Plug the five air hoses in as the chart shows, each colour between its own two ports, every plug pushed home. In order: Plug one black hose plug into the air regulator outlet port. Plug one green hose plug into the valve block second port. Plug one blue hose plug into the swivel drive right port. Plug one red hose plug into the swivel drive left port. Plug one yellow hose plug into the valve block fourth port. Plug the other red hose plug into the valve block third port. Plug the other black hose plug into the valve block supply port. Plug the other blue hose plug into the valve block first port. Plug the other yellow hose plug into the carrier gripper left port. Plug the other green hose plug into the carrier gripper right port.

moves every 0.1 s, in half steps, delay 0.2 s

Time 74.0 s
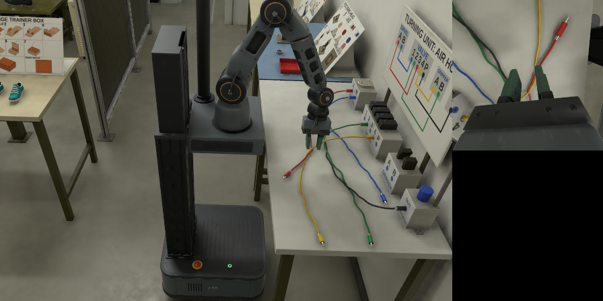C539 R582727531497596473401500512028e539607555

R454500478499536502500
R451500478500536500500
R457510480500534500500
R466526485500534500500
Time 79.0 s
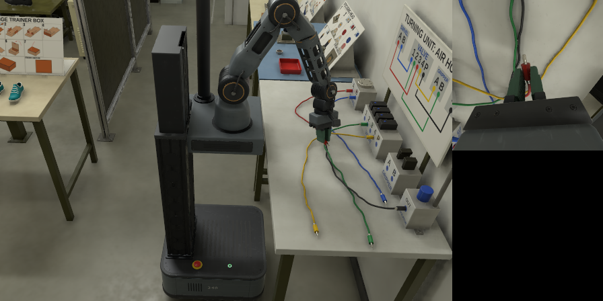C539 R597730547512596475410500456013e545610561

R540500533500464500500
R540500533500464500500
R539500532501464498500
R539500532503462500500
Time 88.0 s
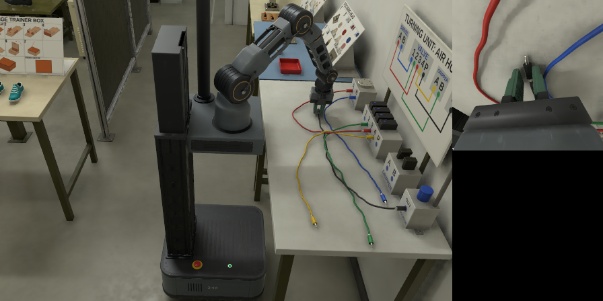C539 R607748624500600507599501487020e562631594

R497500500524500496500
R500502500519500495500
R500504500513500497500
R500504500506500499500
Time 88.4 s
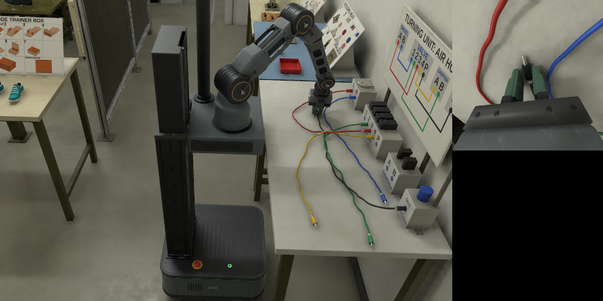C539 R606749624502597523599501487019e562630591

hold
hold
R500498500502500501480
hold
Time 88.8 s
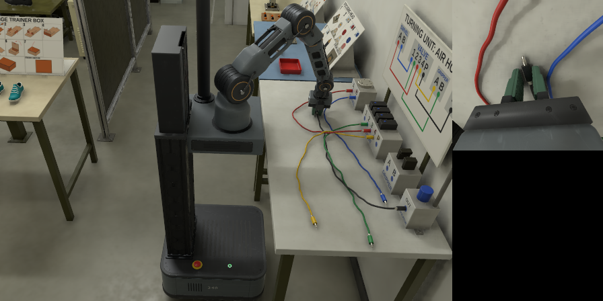C539 R606749624503596527599500487019e563630590

hold
hold
hold
hold
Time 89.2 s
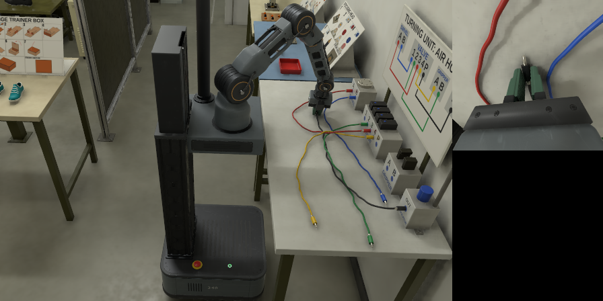C539 R606749624503596527599501487014e563630589

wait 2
R500482500
R501458498
R502434491500504500500
R506420484500510500500
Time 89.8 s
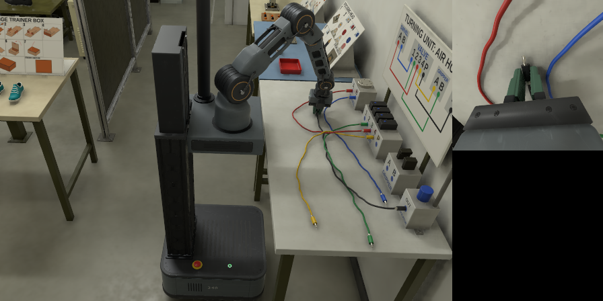C539 R606746624503596527599501487013e562629589

R512432466500520500500
R518456450500530500500
R520480441500536500500
R521494440499536502500
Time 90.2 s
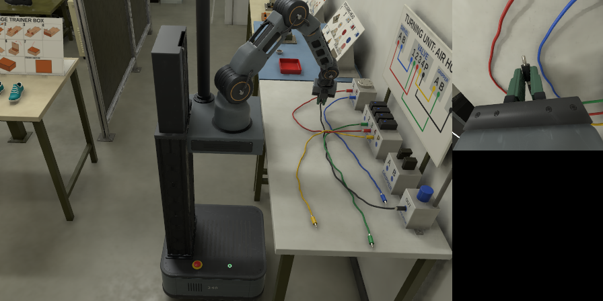C539 R608732618506596527597501476013e555619583

R521500440499536502500
R518500440500536500500
R518500440498534499500
R521500440498534499500
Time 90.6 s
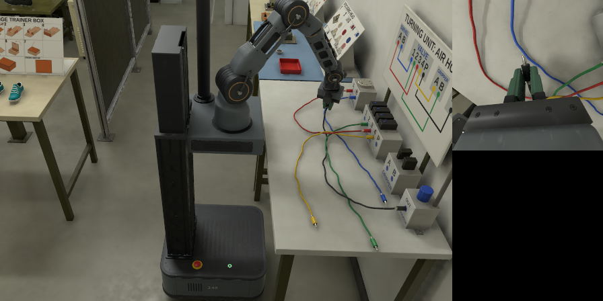C539 R613730605512596524586502450013e554617577

R520500441500536500500
R518500440500536500500
R518500440500536500500
R520500438500536500500
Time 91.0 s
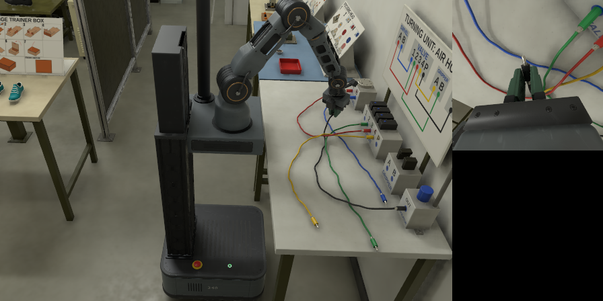C539 R618730592519596520570501428013e555616572

R520500438497536500500
R518500440497534500500
R518500440500534500500
R518500437500536500500
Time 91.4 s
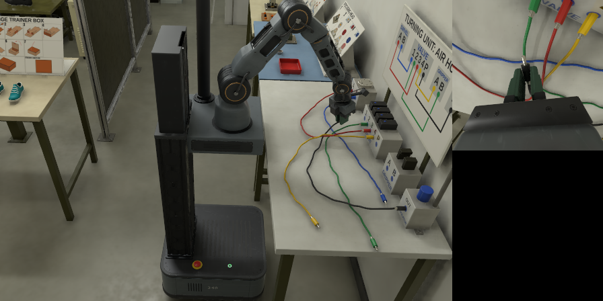C539 R622730579524596514547501412013e555616567

R520500438498536499500
R520500438498536499500
R518500440499534502500
R521504442499534502500
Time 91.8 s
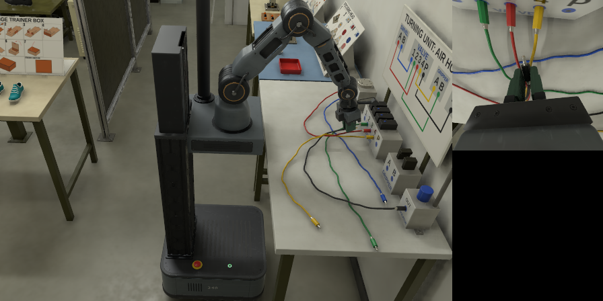C539 R627730565527596507521501402013e557617562

R536528457498524499500
R547550474498514499500
R549542488
R539520496
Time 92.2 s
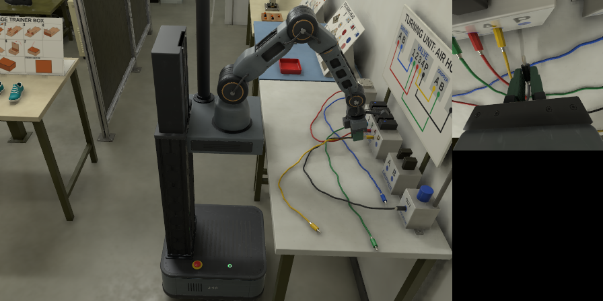C539 R633734554527596501500501400013e561621558

R521504499
hold
hold
R500500500
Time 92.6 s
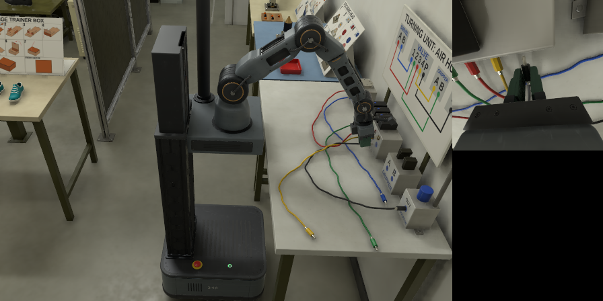C539 R640739553527596500498500400013e568628558

hold
R508500499
R514498499
R516500500
R513500500
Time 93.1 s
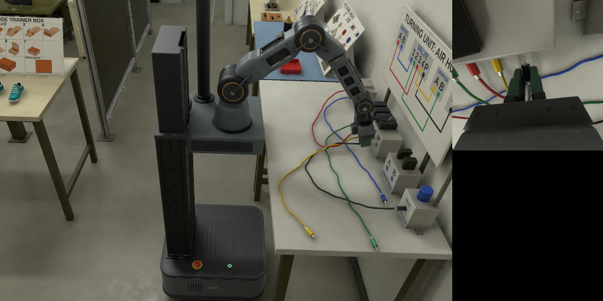C539 R641739553528596500499500400013e568629558

R513500500
R514500499
R516500500
R518500500
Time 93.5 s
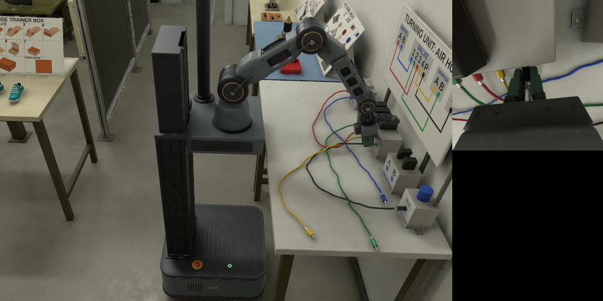C539 R643739553527596500498500400013e570630558

R518500500
R518500500
R524500499
R527500499
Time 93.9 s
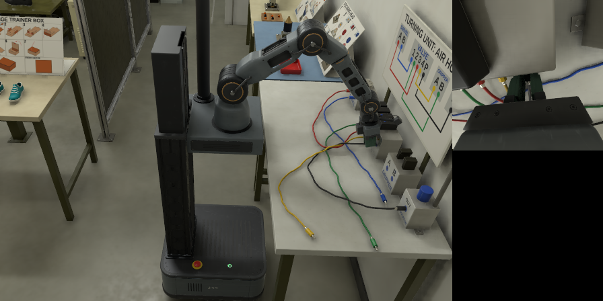C539 R645739553526597500499500400013e571631558

R524498499
hold
hold
R508498499
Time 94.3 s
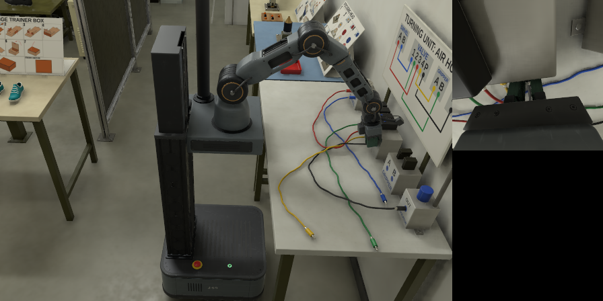C539 R646739553525597500499500400013e572633558

R500498500
R497498500
hold
hold
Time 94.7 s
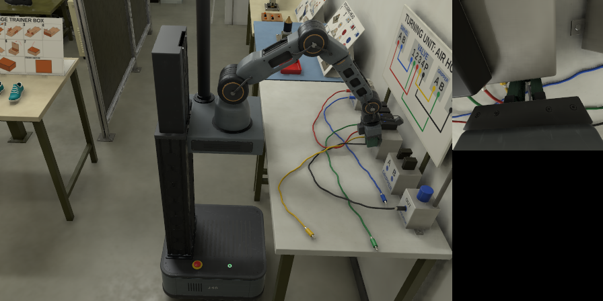C539 R646739553527596500499500400013e571632558

R498498499500500500510
R498498499500500500506
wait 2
R497490500
R493470502
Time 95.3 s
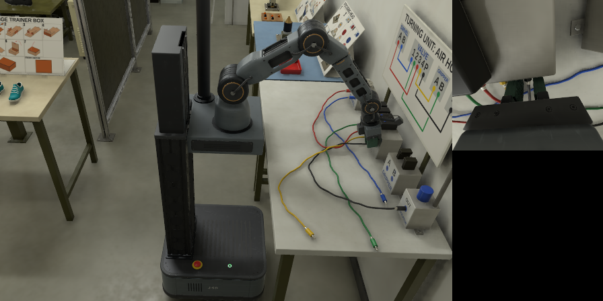C539 R646739553527596500498500400023e571632558

R488454493502506501500
R487450479504514501500
R488460464504524501500
R490482456506532502500
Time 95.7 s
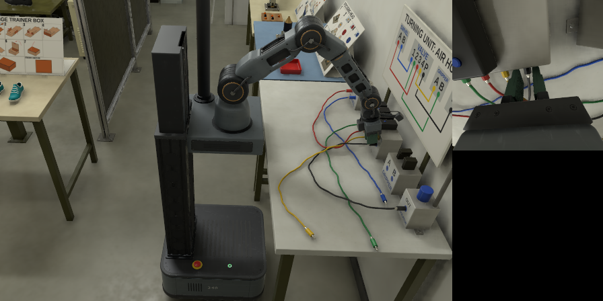C539 R645733553527596500497501400019e568628558

R494496451506536502500
R498500449507536501500
R495500449507536501500
R495500449506536499500
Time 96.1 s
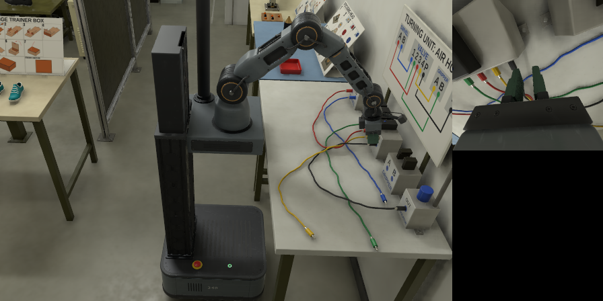C539 R643727544526597498474505403019e565625554

R497500451507536498500
R495500449507536498500
R494500448506536499500
R495500449507536498500
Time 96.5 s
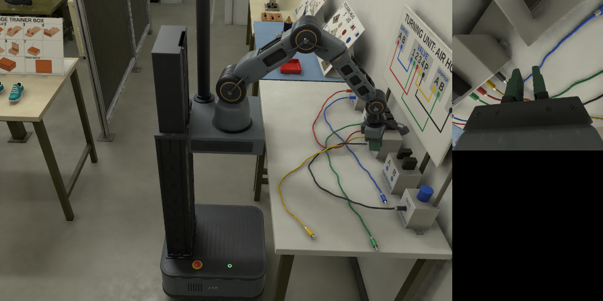C539 R642727532525597496449510415019e565626549

R497500451507536498500
R497500451505536497500
R495500449505536497500
R495500449505536497500
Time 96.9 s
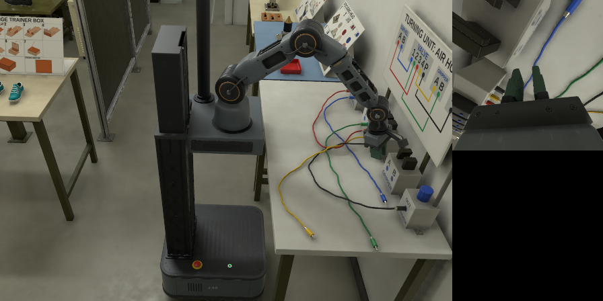C539 R641727521525597494427515433019e564627544

R495500449504536495500
R495500449504534495500
R495498449505534494500
R495500449505536494500
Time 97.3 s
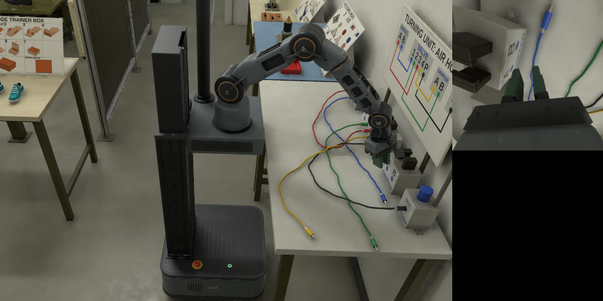C539 R640728510526596491412519457019e564628540

R497510453502536494500
R498526462501534496500
R498538475503528497500
R499542486501520498500
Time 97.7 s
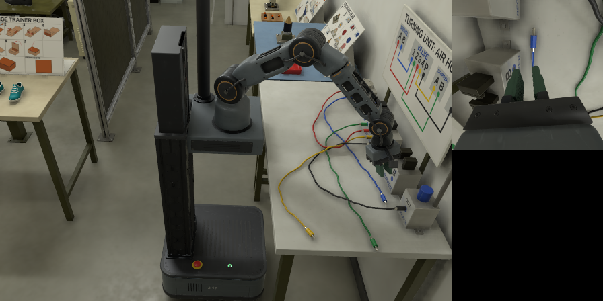C539 R639728499527595487405525483019e564630535

R499532494498512499500
hold
R499502502
hold
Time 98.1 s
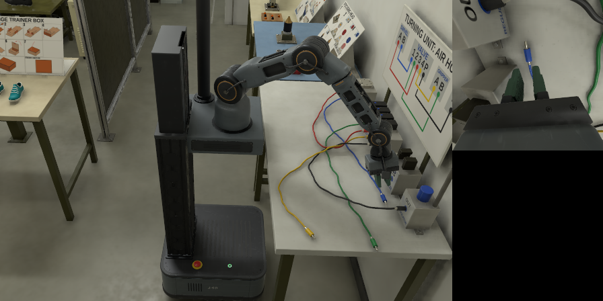C539 R639737495526595484403526499019e567635533

hold
R505516494507498501500
R510534488514496501500
R513550485516494500500
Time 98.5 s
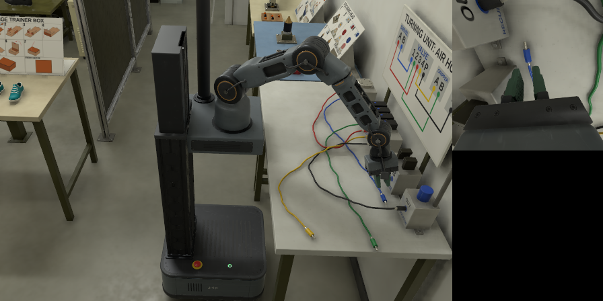C539 R639737495526595484403526499019e567635533

R512552489513494500500
R505538494509496505500
R500522497502500510500
R494510501497500513500
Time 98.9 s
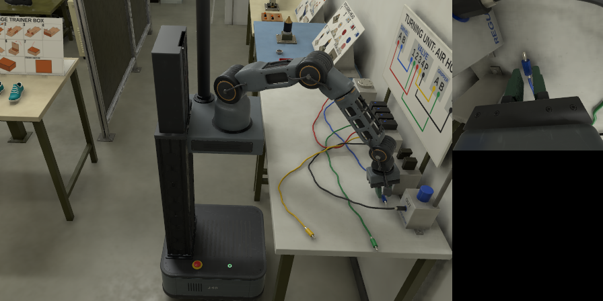C539 R641748492525597495403525498019e570645528

R490504502496500515500
R490500500493502515500
R492500501489502514500
R494498501481502513500
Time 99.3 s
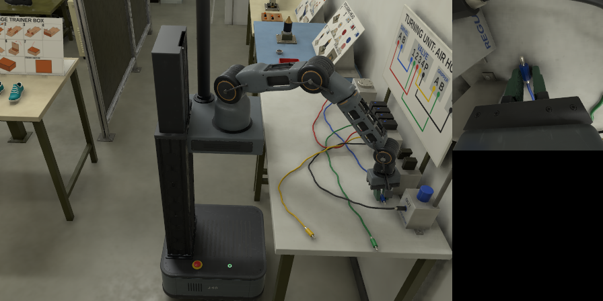C539 R640750492515599493401515498019e572649527

R494496501475502511500
R497496500478502505500
R498498499483502502500
R500500500490500502500
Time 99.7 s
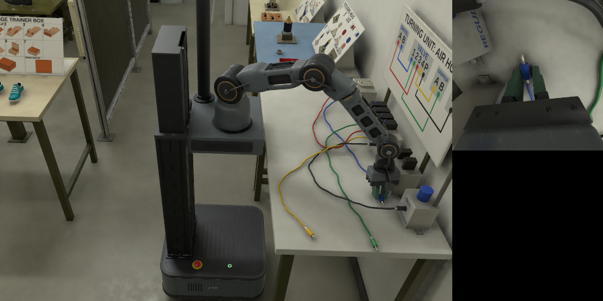C539 R639749492506597479400506498019e574649531

hold
hold
R498502499500500500480
hold
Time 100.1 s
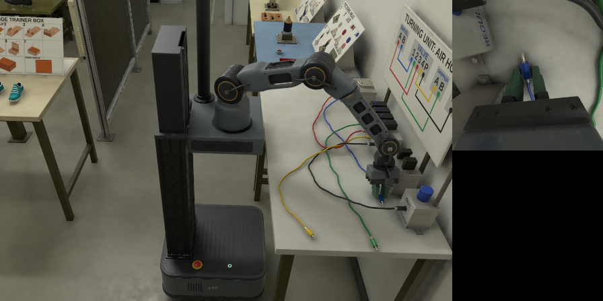C539 R639749492505596473400505497019e575648533

R500500500
hold
hold
hold
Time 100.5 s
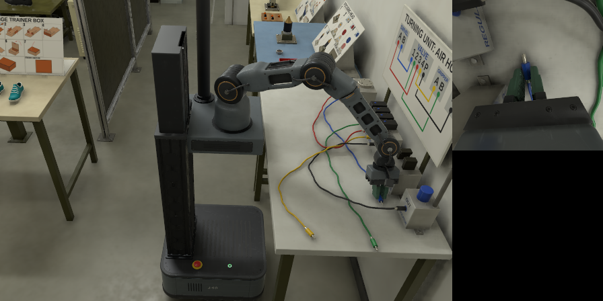C539 R638749492505596473400505497015e575648533

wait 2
R493480499
R486456501
R478432511500496500500
R474422525502490501500
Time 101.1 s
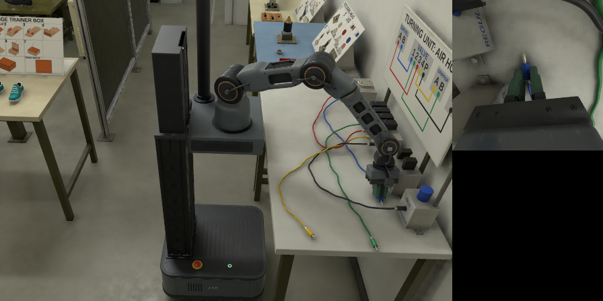C539 R638748492505596473400505497013e574647533

R478432552500478503500
R485456575499468502500
R494480589499464502500
R499496590500464503500
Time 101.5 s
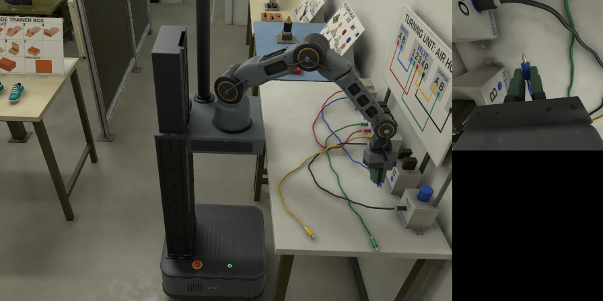C539 R633733498508596473401505489013e567633538

R502502589502464501500
R500500591502462501500
R500500591500462503500
R500500591499462502500
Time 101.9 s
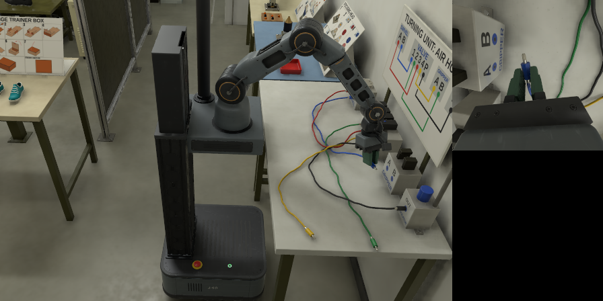C539 R632730518514596476408504462013e564625547

R500500591500464500500
R500500591502464501500
R499500590500462503500
R500500591500462500500
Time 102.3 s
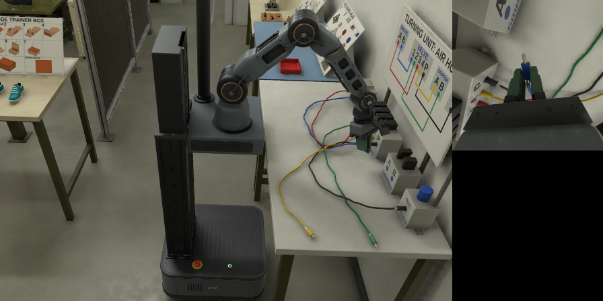C539 R632730538520596480423503437013e562622555

R499500592500462500500
R499500592500462503500
R499500592502464501500
R500500591500464500500
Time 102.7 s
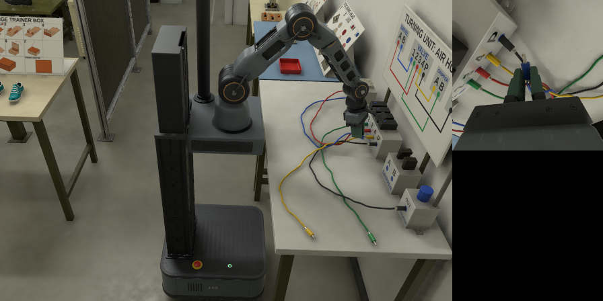C539 R632730558524596486444502417013e561620564

R499500590500464500500
R499500592500462500500
R499498592500462500500
R503504588500464500500
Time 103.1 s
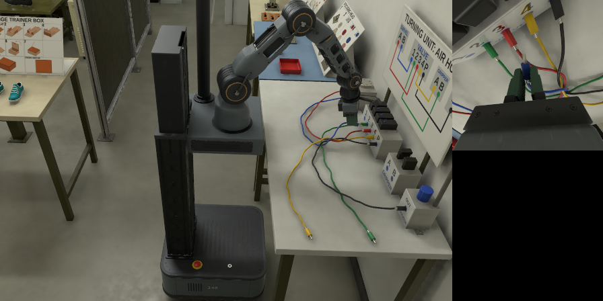C539 R631730578527596492470501405013e560620571

R519528565500474500500
R539548540502484501500
R547540518
R540520505
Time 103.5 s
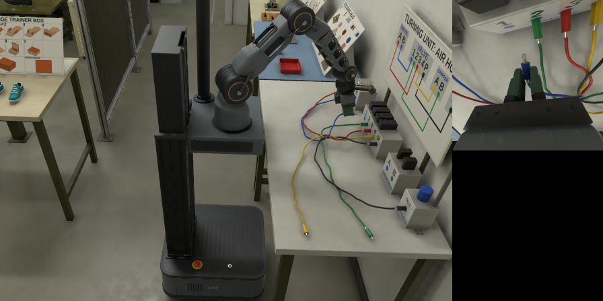C539 R633732596528596498495500400013e562624579

R521506499
R508500499
hold
hold
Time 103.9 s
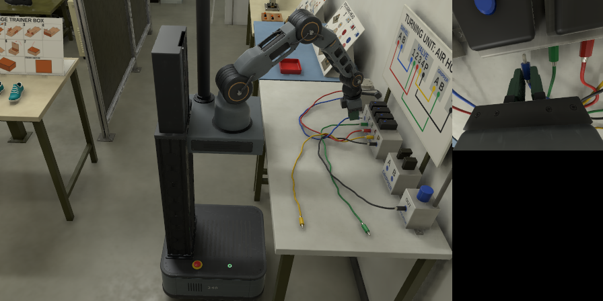C539 R640738599527596500498500400013e568631580

R504502501
R510502500498500499500
R513502500
R514500501
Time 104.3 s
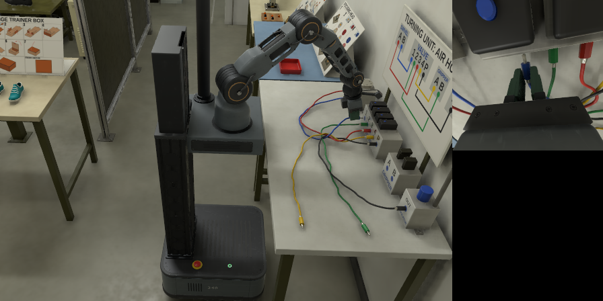C539 R641738599527596500498501400013e568631580

R513498500
R513498500
R510500500501500498500
hold
